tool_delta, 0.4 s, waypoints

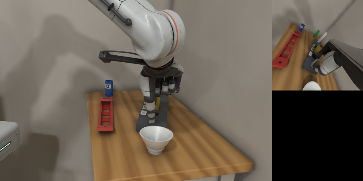R 59 241 624, 6 97 22, 17 -23 96, 14, tips 21 42 176, 22 89 178, 10 64 90, -15 60 81, -32 59 74. Camera 313, 1 29 96, 100 -4 0

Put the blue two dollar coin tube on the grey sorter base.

R499504486500500500502t500499501i500503500m499499514r500498508l502496510
